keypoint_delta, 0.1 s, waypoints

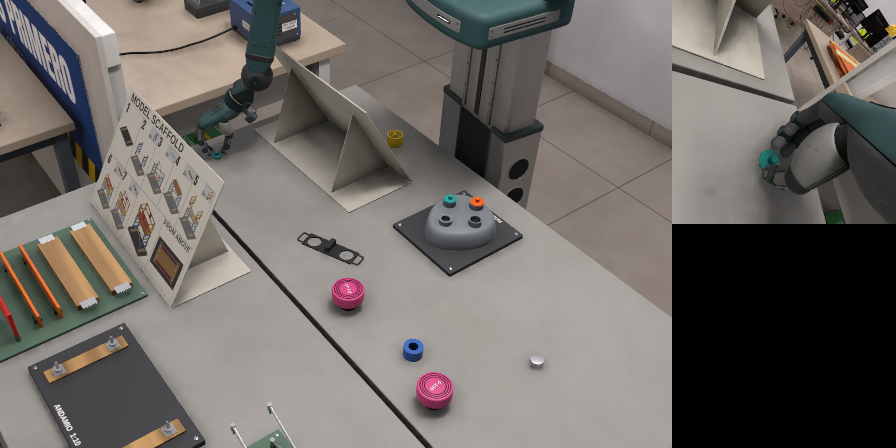R -296 1243 1709, 0 100 0, -100 0 3, 21, tips 15 29 124, 24 64 125, 6 64 126. Base. Camera 1269, 0 66 75, 100 0 0

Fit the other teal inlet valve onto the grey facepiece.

R500500500496499500505500500t500502500i500498500m500497500
